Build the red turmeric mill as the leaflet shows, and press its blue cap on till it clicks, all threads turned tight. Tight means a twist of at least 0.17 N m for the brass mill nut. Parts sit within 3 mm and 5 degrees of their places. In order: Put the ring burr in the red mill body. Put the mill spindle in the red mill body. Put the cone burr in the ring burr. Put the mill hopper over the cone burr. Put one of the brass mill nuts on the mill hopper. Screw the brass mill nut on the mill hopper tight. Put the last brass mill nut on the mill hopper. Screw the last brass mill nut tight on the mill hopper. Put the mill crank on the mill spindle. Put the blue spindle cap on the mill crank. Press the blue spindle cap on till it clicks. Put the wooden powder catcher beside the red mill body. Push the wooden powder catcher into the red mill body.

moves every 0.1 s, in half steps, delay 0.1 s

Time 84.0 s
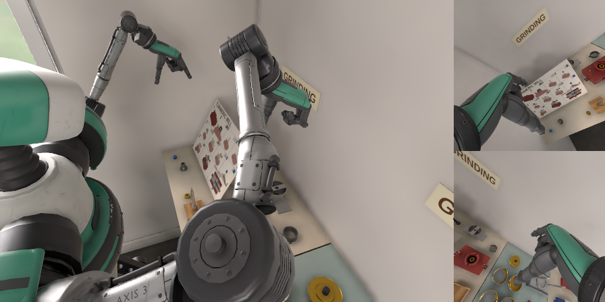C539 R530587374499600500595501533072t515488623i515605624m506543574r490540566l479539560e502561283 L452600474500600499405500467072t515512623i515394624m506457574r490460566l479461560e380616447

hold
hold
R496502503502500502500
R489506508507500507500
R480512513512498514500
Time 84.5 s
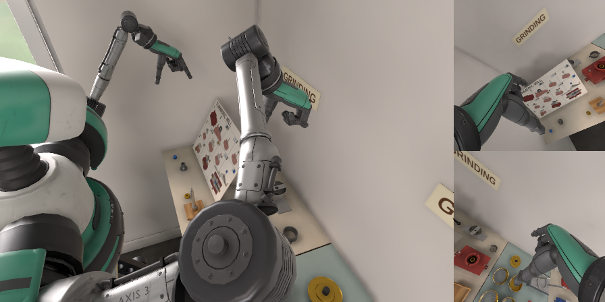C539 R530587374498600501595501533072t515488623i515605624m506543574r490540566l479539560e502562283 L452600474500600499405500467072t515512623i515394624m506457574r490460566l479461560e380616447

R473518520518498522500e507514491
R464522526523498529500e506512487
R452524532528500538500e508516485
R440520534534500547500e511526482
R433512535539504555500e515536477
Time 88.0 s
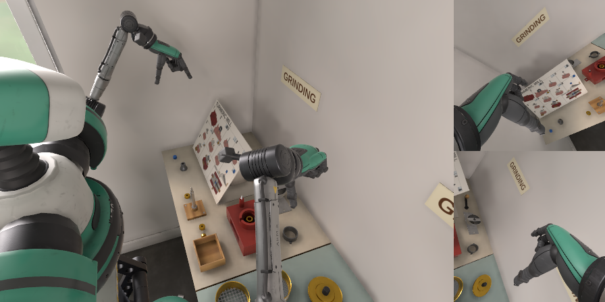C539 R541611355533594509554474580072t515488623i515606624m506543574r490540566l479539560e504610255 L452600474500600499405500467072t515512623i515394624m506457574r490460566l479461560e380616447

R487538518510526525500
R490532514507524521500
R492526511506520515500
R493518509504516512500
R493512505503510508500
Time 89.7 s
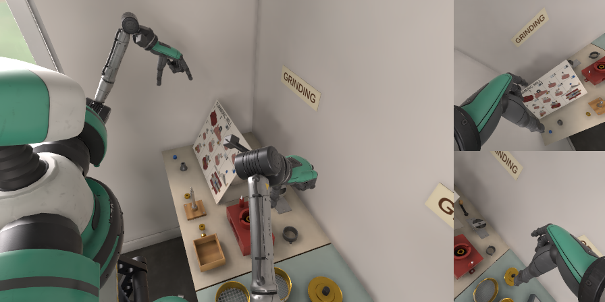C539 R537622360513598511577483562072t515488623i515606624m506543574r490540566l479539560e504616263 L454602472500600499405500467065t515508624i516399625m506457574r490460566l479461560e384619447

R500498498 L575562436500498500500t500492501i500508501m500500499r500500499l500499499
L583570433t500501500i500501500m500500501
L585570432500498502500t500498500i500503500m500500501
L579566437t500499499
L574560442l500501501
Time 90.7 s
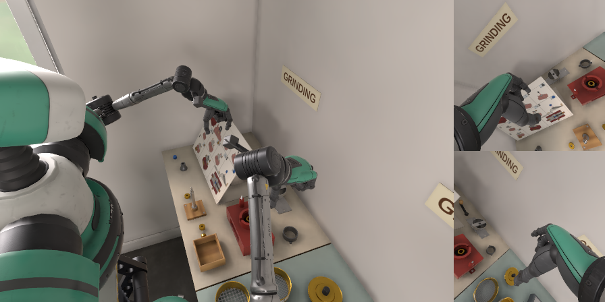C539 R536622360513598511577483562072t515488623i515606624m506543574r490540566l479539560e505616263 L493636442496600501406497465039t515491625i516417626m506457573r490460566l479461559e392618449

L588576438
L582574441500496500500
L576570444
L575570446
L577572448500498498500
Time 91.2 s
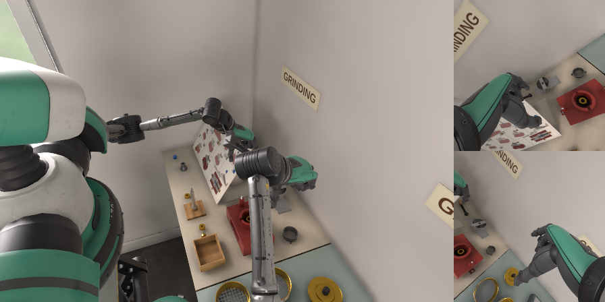C539 R536622360513598511577483562072t515488623i515606624m506543574r490540566l479539560e505615262 L516657425496600501407496463047t515496624i516411626m506457574r490460566l478461560e417634439

L579576445500496498500
L580580443
L582582441501496496500
L580584441
L574580444499496496500
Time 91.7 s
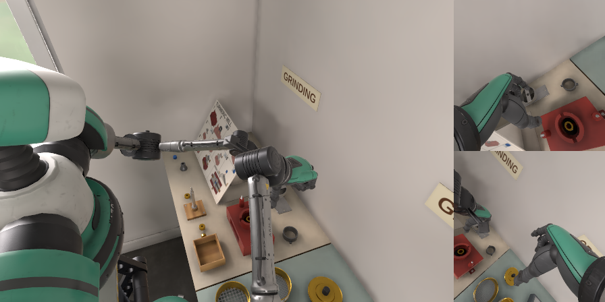C539 R537622360513598511577483562072t515488623i515606624m506543574r490540566l479539560e505615262 L534675412497600501408497461047t515496624i516411626m506457574r490460566l478461560e430640428

L569578449
L565578451499496496500
L565580449
L563586450499498496500e557488435
L558592455499498496500e558480430
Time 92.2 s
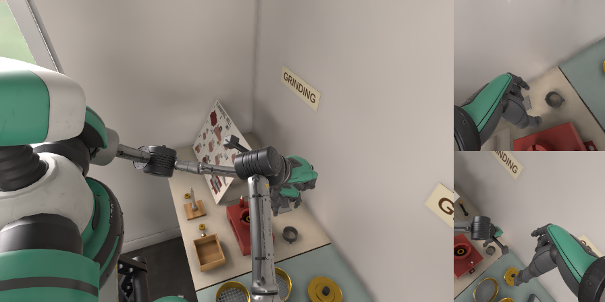C539 R536622360513598511577483562072t515488623i515606624m506543574r490540566l479539560e505615262 L551695399498600500409498459047t515496624i516411626m506457574r490460566l478461560e444643411

L540588472e545484436
L518574487
L502546500
L498520502
hold
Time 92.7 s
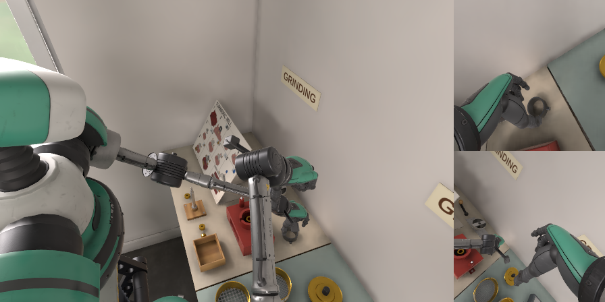C539 R537622360513598511577483562072t515488623i515606624m506543574r490540566l479539560e505615262 L558712394500600500409500459047t515496624i516411626m506457574r490460566l478461560e454640397

hold
hold
L493510509500498500500
L488520514500496500500
L488528514500496500500
L495528507
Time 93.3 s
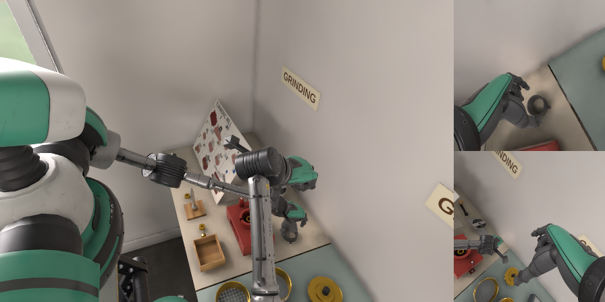C539 R537622360513598511577483562072t515488623i515606624m506543574r490540566l479539560e505615262 L556715396500600500410500457047t515496624i516411626m506457574r490460566l478461560e453641397

L498530502
L502528498
L502518498
L500506500
hold
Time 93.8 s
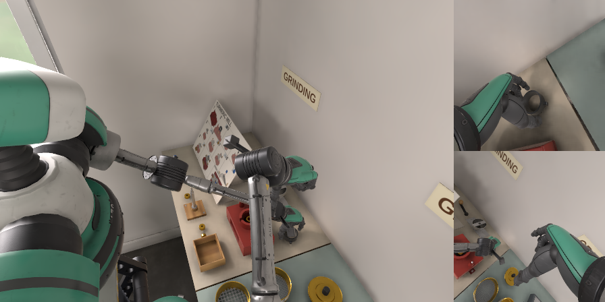C539 R537622360513598511577483562072t515488623i515606624m506543574r490540566l479539560e505615262 L556721396500600500410500457047t515496624i516411626m506457574r490460566l478461560e455640393

Lt500495500i500501499
Lt500490500i500507499
Lt500487500i500511500
Lt500499500i500505500
Lt500496500i500506500m500500499r500500499l500500499
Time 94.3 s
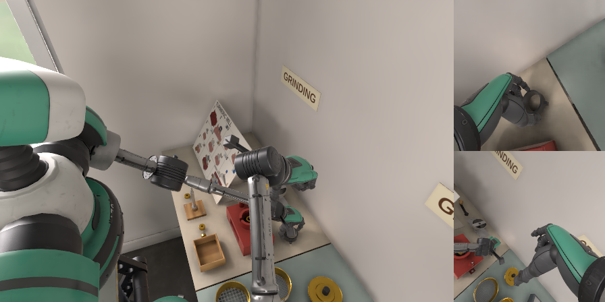C539 R536622360513598511577483562072t515488623i515606624m506543574r490540566l479539560e505615262 L556721396500600500410500457035t515487624i516417625m506457574r490460566l478461560e455640394

Lt500489499i500511499m500500497r500500497l501500497
Lt501482498i501516498
Lm500500497r500500497
L500498500t502482497i502518497m500500497r500500497l501500498
L500488500m500500497l500500498
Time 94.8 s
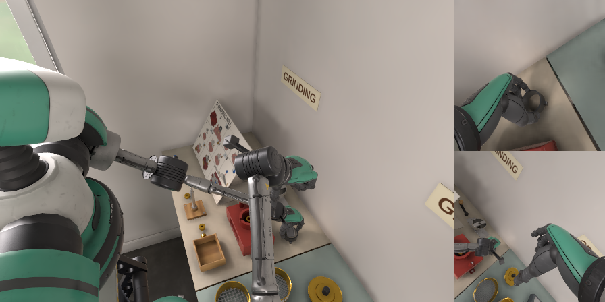C539 R536622360513598511577483562072t515488623i515606624m506543574r490540566l479539560e505615262 L556721396500600500410500457032t515485624i515420625m506456571r490460563l479461557e455640394

L500476500m500500497r500500497l500500498
L500468500m500500497r500500497l500500498
L500470500
L498482500m500500497r500499497l500499498
hold
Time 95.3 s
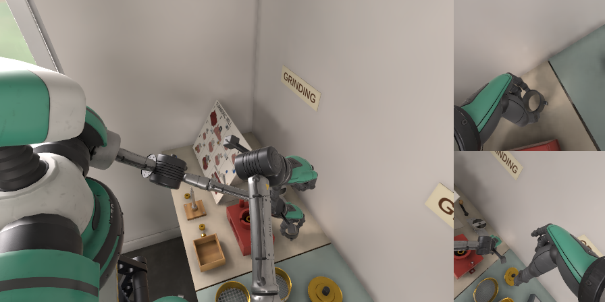C539 R536622360513598511577483562072t515488623i515606624m506543574r490540566l479539560e505615262 L556715396500600500410500457031t515485624i515421625m506456566r491460559l479461554e453641398

Lm500500497l500499498
Lm500499498r499499499
hold
R502516502498494500500t500505501i500495501 L492484501500508500500
R509544505498480500500t500511502i500490502 L476456502500526500500r500499499l500499499
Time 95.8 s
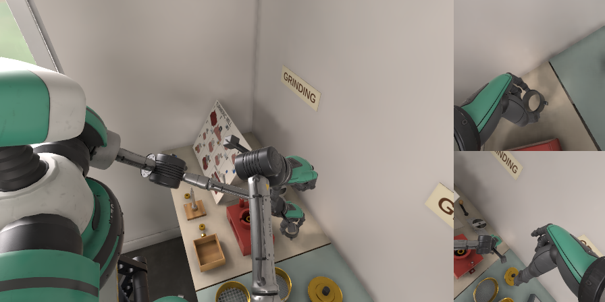C539 R537622360513598511576483562071t515488623i515605624m506543574r490540566l479539560e505615262 L556715396500600500410500457032t515485624i515421625m506455563r490459557l478459552e453641398

R513568506498470502500t500512501i500488501 L458432504500542500500
R515578506496464503500t500513500i500487500 L444418503502552498500e432506600
R515582506496462503500t500510500i500489500 L438420502502554498500
R517588503498460500500t500511500i500488500 L438432502504550497500
R519592503500460500500t500513500i500488500 L438446502504546497500
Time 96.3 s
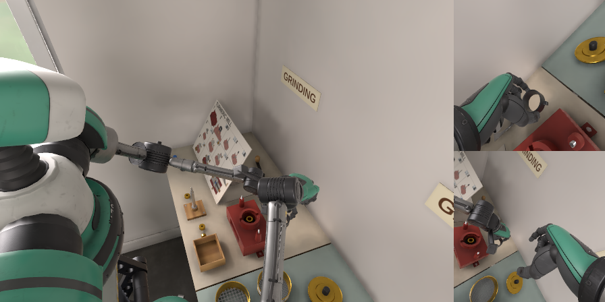C539 R540640361508599511556486581044t515506625i516586625m506543574r490540566l479539560e502621258 L544698396502600501400502493032t515485624i515421625m506455563r490458556l478458551e439643417

R521594503502458500500t500511500i500490500 L432458504502548498500
R519592503504460499500t500508500i500495500 L429470509500554500500
R517584503504464497500t500502500i500497500 L429482515498558502500
R515576504504470497500t500498500i499500500 L432494517497560507500
R512570502504480497500t500503499i500494499r500500499 L436504518495558509500
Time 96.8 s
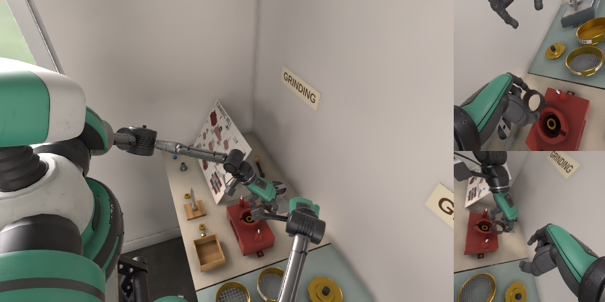C539 R544662362505599515526484595026t515518625i516575625m506543574r490540566l479539560e498627258 L527690398503600502407502538032t515485624i515421625m506455563r490458556l478458551e425638433

R509554503502488500500t500502500i500499500 L452518516495548507500
R504528501t500505499i500496499 L471534511497528505500
Rt499500500i500502500 L488534504498512502500
Rt500499500 L496520501
hold
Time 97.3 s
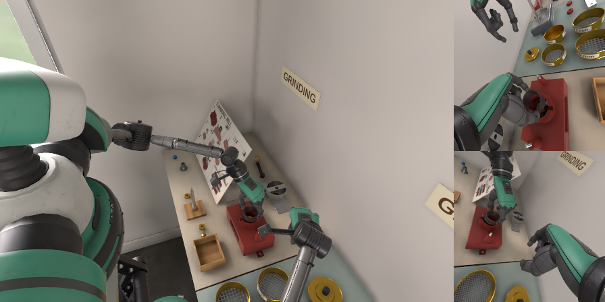C539 R546672363503599517519483597022t515521624i516573625m506543574r490540566l479539559e497631261 L518696401499600499422500562032t515485624i515421625m506455563r490458556l478458551e421635437

hold
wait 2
L497508507
L496514511
L496512511
L499504504
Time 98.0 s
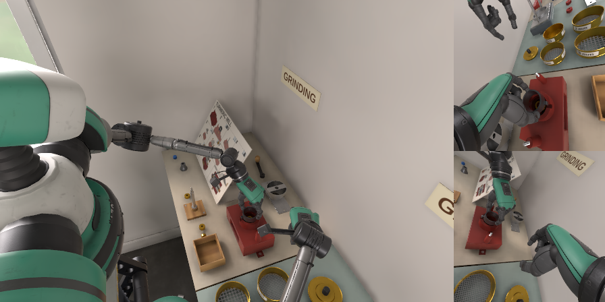C539 R546672363504599517519483597024t515519624i516574625m506543574r490540566l479539559e497631261 L518698402499600499422500562032t515485624i515421625m506455563r490458556l478458551e420636436

hold
hold
hold
L500502498
L500504498
L498506498
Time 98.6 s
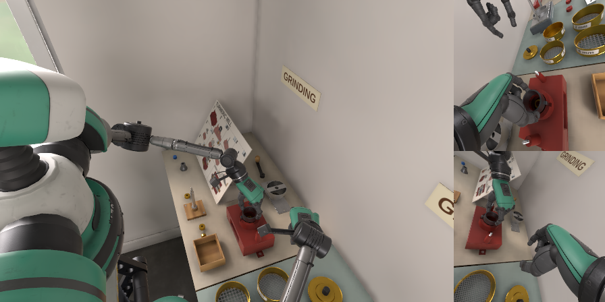C539 R546672363504599517519483597024t515519624i516574625m506543574r490540566l479539559e497631261 L518699402499600499422500562032t515485624i515421625m506455563r490458556l478458551e420636436

L500506500
L500504500
hold
hold
L500502500
L500506500
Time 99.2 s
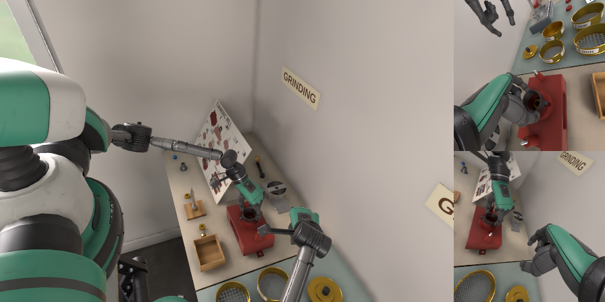C539 R546672363504599517519483597024t515519624i516574625m506543574r490540566l479539559e497631261 L517700402499600499422500562032t515485624i515421625m506455563r490458556l478458551e420636436

hold
Lt500487498i501514498r500499500
Lt500496500i500505500
Lt500501500i500499500r500501500
Lt500501500r500501500
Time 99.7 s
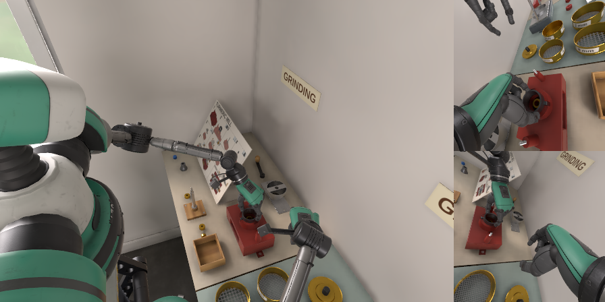C539 R546672363504599517519483597024t515519624i516574625m506543574r490540566l479539559e497631261 L518700402499600499422500562033t515486624i515420625m506455563r490457556l478458551e420637436

Lt500501500i500498500
Lt500502500i500498500
Lt500506500i500494500m500500502r500500501l500501501
Li500495500m500501506r500502503
Li500497500m500500506r500501506l500501504
Lm500500506r500501504l501502505
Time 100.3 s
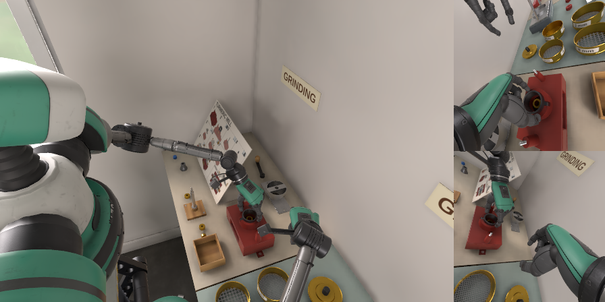C539 R546672363504599517519483597024t515519624i516574625m506543574r490540566l479539559e497631261 L518700402499600499422500562042t515492624i515414625m506456565r490459557l478459551e420637436

Lm500500506r500500503l501501506
Lr500500502l500500503
Lr500500502l500500503
Lr500500502
Lr500500502
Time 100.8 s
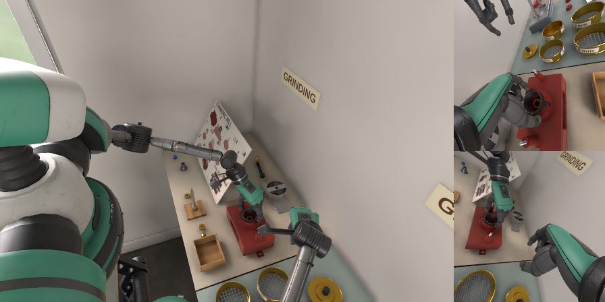C539 R546672363504599517519483597024t515519624i516574625m506543574r490540566l479539559e497631261 L518700402499600499422500562044t515493624i515413625m506456574r490460564l478461559e420637436

Lr500500502
L498488500r500500502
L498468500
L498448502
L498436502
L485436510496498503500t500495500i500506500
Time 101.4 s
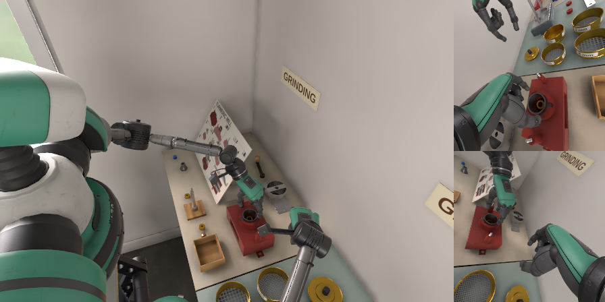C539 R546672363503599517519483597024t515519624i516574625m506543574r490540566l479539559e497631261 L517692402499600499421500562044t515493624i515413625m506456574r490460566l478461559e419634438

L467442525491494505500t500489500i500512500
L450458540487490508500t500488500i500512500
L439474550485486508500t500490500i500511500
L426490560481484511500t500492500i500505500
L415502568476482514500t500499500i500504500e420450531
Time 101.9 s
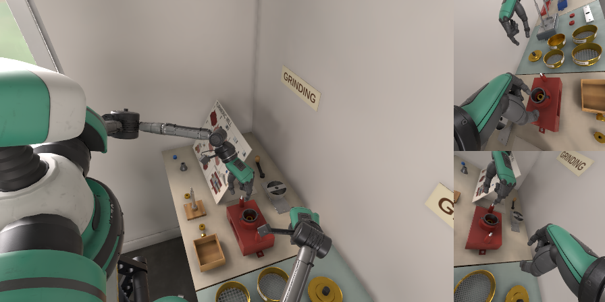C539 R546672363503599517519483597024t515519624i516574625m506543574r490540566l479539559e497631261 L507682410495599489417502555024t515480624i515427625m506456574r490460566l478461559e410628444

L414510570476480514500t500498500
L421514563478480512500i500504500
L424518560478482512500t501492498i501509498m500500498r500500498l501500499
L417524563476480514500t501498500i500501500m500500501r499500500l501500500
L412528562474478514500t500500501i499497500m500500501r500500501
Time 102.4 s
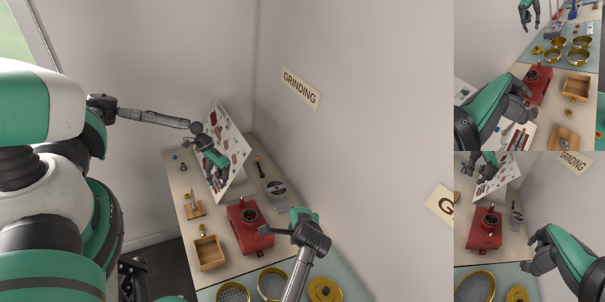C539 R546672363503599517519483597024t515519624i516574625m506543574r490540566l479539559e497631261 L483685428488593466407502538013t516474623i516435624m506456573r490460565l479461559e389614450

L415530552472478512500t500503501i499495501r500500501l500500501
L425532538473480510500
L435540522475480510500
L452546501483486509500
L471548482491492505500
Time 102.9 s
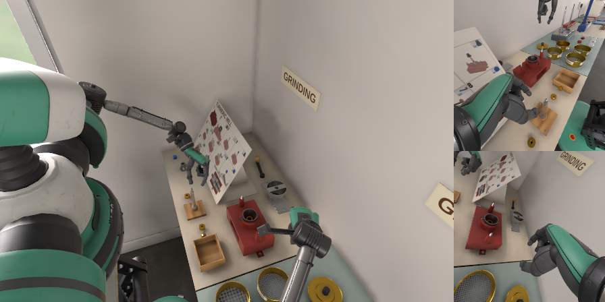C539 R546671363504599517519483597024t515519624i516574625m506543574r490540566l479539559e497631261 L466693436488583446402500522019t515477624i515430625m506456574r490460566l479461560e383607450

L488538476
hold
hold
hold
hold
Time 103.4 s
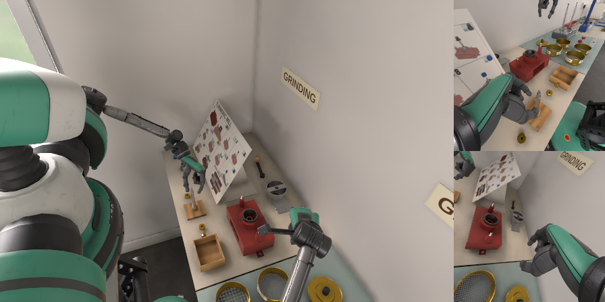C539 R546671363504599517519483597024t515519624i516574625m506543574r490540566l479539559e497631261 L463699432488582444402499520019t515477624i515430625m506456574r490460566l479461560e382610449

L499514492
L497526482500500498500t500497500i500503500
L497534478t500495499i500504499
L497530480t500497500i500502500
L498520486t500496499i500503499
Lt500493498i501508498m500500497r500500498l500500498
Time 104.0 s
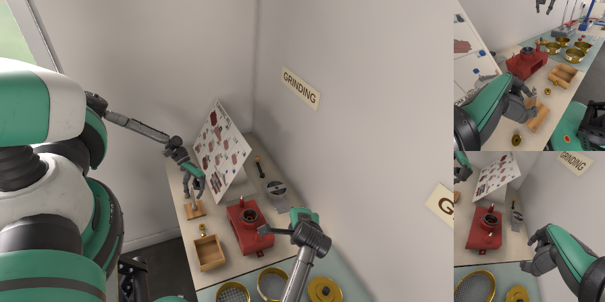C539 R546671363504599517519483597024t515519624i516574625m506543574r490540566l479539559e497631261 L463705429489582444402500520014t515473624i515433625m506456574r490460566l479461560e382615448

Lt500499500i500501500m500501500r499500500l501500500
Lt500497500i500503500m500500499r500500499l500500499
Lt499501501i499499501m500500502r500500501l500500501
Lt500498501i500502501
L500500500t500498501i500502501
Lt500496500i500504500
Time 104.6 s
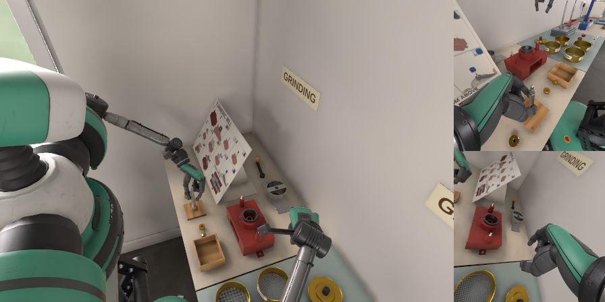C539 R546671363504599517519483597024t515519624i516574625m506543574r490540566l479539559e497631261 L463706428489582444402500520007t515469624i516437625m506457574r490460566l479461559e382615448

Lt500495500i500506500
Lt500495500i501506500
Lt500498500i501503500
Lt500496498i501505498m500500499r500500499l500500499
Lt501490496i501510496m500500497r500500497l500500497
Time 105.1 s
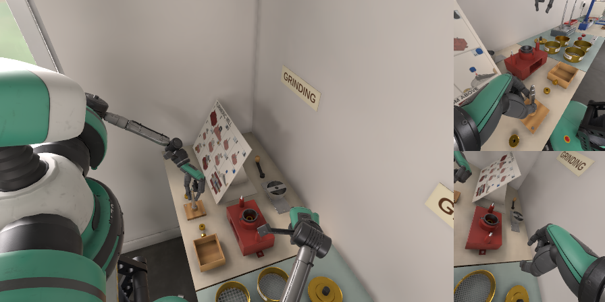C539 R546671363504599517519483597024t515519624i516574625m506543574r490540566l479539559e497631261 L463706428489582444402500520002t515465625i516441626m506457574r490460566l479461560e382615448

L500498500t501488495i501512495l501500497
L500486500t502487496m500500497r500500497
L500476500t502486496i502513495m500500497r500500497l501499498
L498470500m500500497l501499498
L498472498m500500497r500500497l500500498
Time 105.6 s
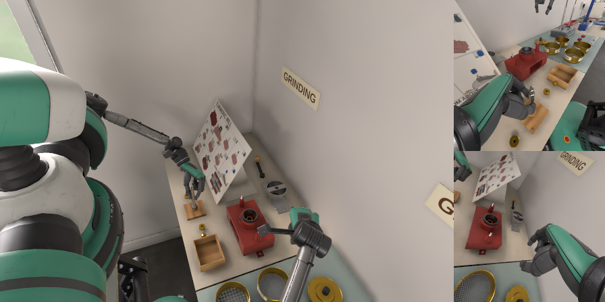C539 R546672363504599517519483597024t515519624i516574625m506543574r490540566l479539559e497631261 L463704428489582444402500520000t515465624i516443625m506456571r490460562l479461556e382613448

L500480500m500500497r500500497l500500498
L502490500498500500500
Lm500500497r500499498l500499498
L500500500
Lm500500497r500499498l500499498
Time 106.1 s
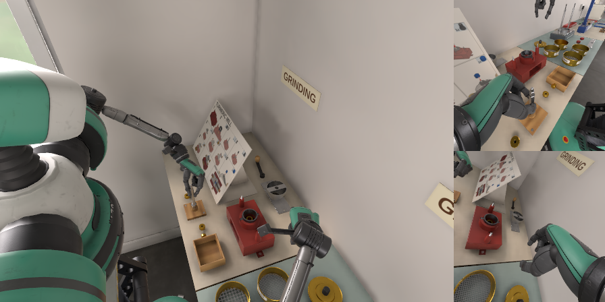C539 R546672363504599517519483597024t515519624i516574625m506543574r490540566l479539559e497631261 L463700428489582443402500520000t515464624i516443625m506456566r490460558l479460553e382610449

hold
L500498500e495508497
Lm500499499r499498499e484518490
Le482528487
Le477536481
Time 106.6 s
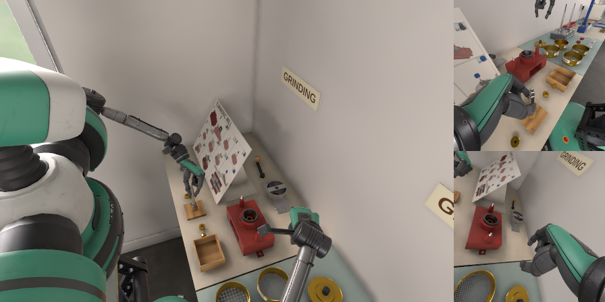C539 R546671363504599517519483597024t515519624i516574625m506543574r490540566l479539559e497631261 L463700428489582443402500520000t515464624i516443625m507456563r490459556l478459551e381612448

L500498502e474540478
Le473546472
L500498502502500500500e475552467
Le476558461
R500500498 Le481562456
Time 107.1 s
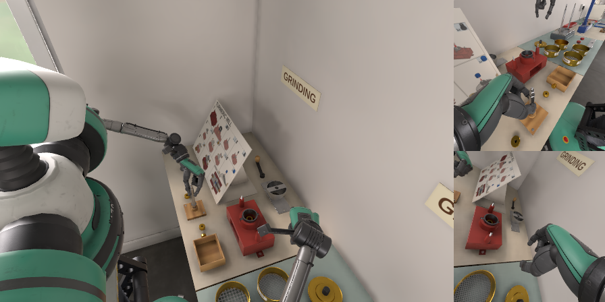C539 R546671363503599517519483597024t515519624i516574625m506543574r490540566l479539559e497631261 L463700428489582443402500520001t515464624i516443625m507455563r490457556l478459551e375622442

L498498502e488556459
Le494532475
L500500500
hold
hold
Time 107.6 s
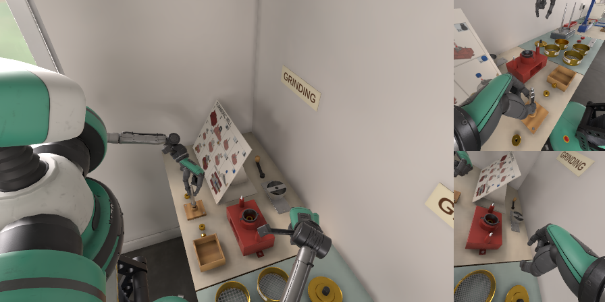C539 R546671363504599517519483597024t515519624i516574625m506543574r490540566l479539559e497631261 L463700428489582444402500520001t515464624i516443625m507455563r490457556l478459551e372633435

hold
L522478486500498500500
L546460473500496502500
L565448464500496502500
L569448461
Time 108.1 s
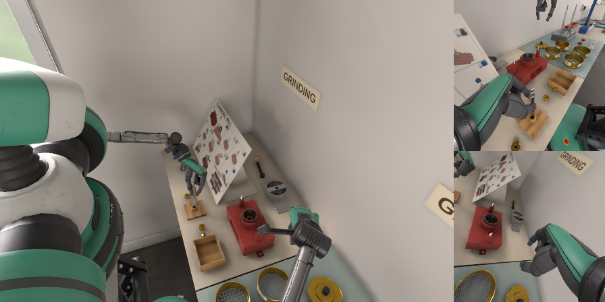C539 R546671363504599517519483597024t515519624i516574625m506543574r490540566l479539559e497631261 L467697425489582443402500519001t515464624i516443625m507455563r490457556l478459551e373632436

L575444460498498500500
L579442459
L583440461
L585440461t503486495i502512496l500499500
L584444465500498500500
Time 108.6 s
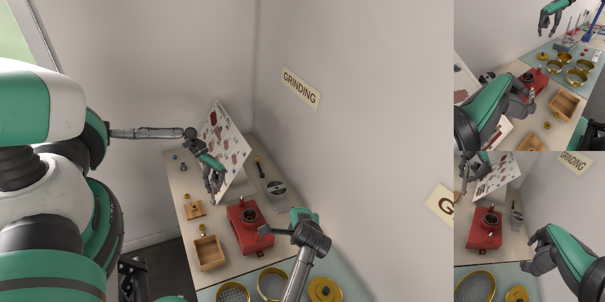C539 R546672363504599517519483597024t515519624i516574625m506543574r490540566l479539559e497631261 L486683416489581443402499517001t515464624i516443625m507455563r490457556l478459551e386634439

L582452467
L584458467502496500500
L588466464
L582486465504498499500
L568512469
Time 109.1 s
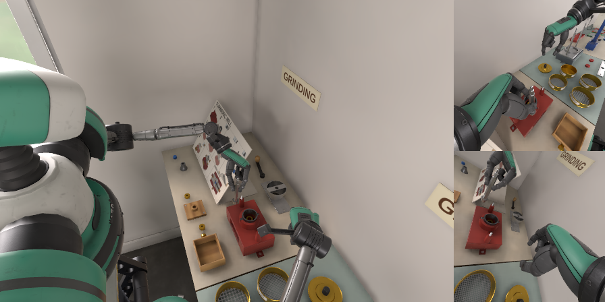C539 R546672363504599517519483597024t515519624i516574625m506543574r490540566l479539559e497631261 L508672407489582443401498516000t516464624i516442625m507455563r490457556l478458551e406638438

L543542479502498500500
L521562491502498500500
L504568497
L498560500
L498536500
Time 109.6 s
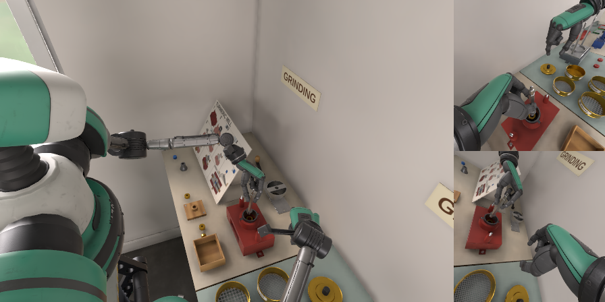C539 R546672363504599517519483597024t515519624i516574625m506543574r490540566l479539559e497631261 L518682402489583445401497515000t516464624i516442625m507455563r490457556l478458551e416643432

hold
L500500500
hold
hold
L494502501498500490500
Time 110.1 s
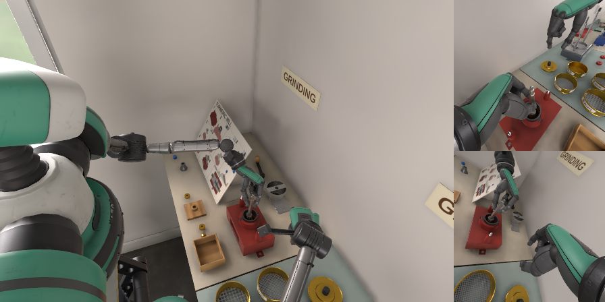C539 R546672363503599517519483597024t515519624i516574625m506543574r490540566l479539559e497631261 L518687402489583445401497515000t516464624i516442625m507455563r490457556l478458551e416644430

L490506502497500480500
L492506501
hold
hold
hold
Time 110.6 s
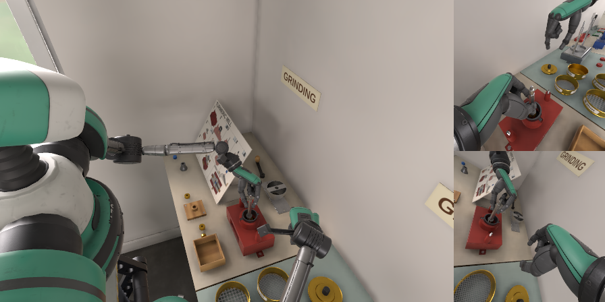C539 R546671363504599517519483597024t515519624i516574625m506543574r490540566l479539559e497631261 L517688403497583444401506515000t516464624i516442625m507455563r490457556l478458551e412646430

hold
L500500500500500498500
L502502498
L502506498
L502506498
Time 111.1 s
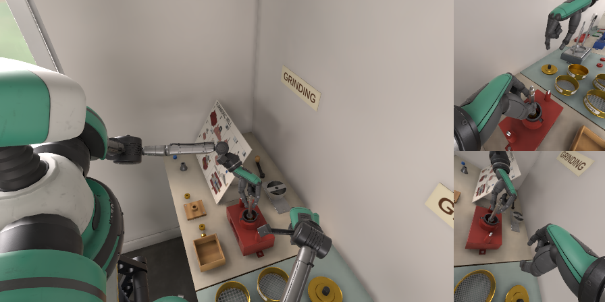C539 R546672363504599517519483597024t515519624i516574625m506543574r490540566l479539559e497631261 L518689402497583444401507515000t516464624i516442625m507455563r490457556l478458551e412646429

L500504500
hold
Lt501488496i502514495
hold
hold
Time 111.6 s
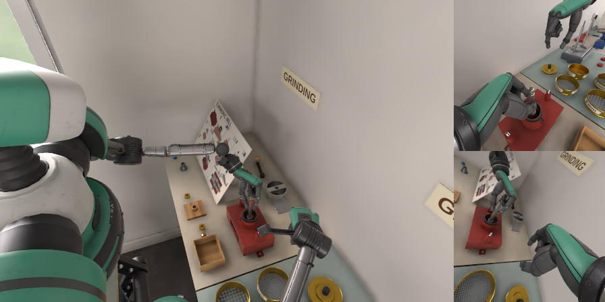C539 R546672363504599517519483597024t515519624i516574625m506543574r490540566l479539559e497631261 L518690402497583444401507515000t516464624i516442625m507455563r490457556l478458551e412646429

hold
L500504500
L500508500
L498512498
L498510500
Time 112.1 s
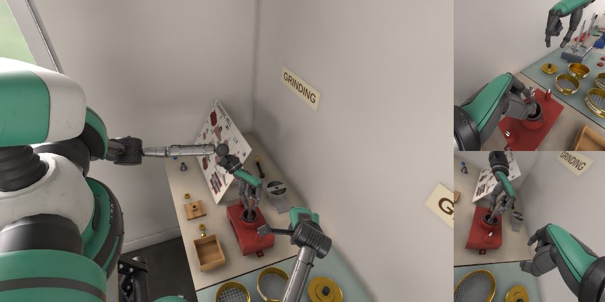C539 R546672363504599517519483597024t515519624i516574625m506543574r490540566l479539559e497631261 L518691402497583444401507515000t516464624i516442625m507455563r490457556l478458551e412647429

L498506500
L500502500t501490497i502510497
Lt500497499i500503499
Lt500501500i500499500
Lt500501500i500499500
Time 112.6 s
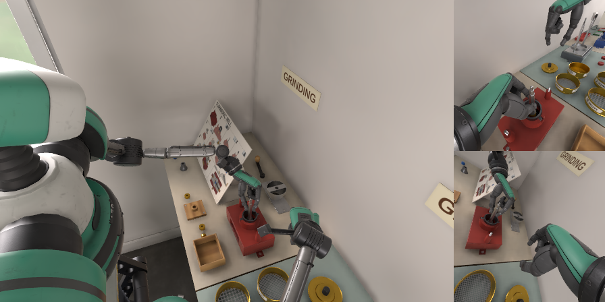C539 R546672363504599517519483597024t515519624i516574625m506543574r490540566l479539559e497631261 L518692402497583444401507515002t515465624i516441626m507455563r490457556l478458551e412647428

Lt500502500i500498500
Li500498500
Lt500506500i499494500m500500502r500501501l500501501
Lt500509500i499491500m500499504r500503503l501502504
Lm500501507r500502506l500501503
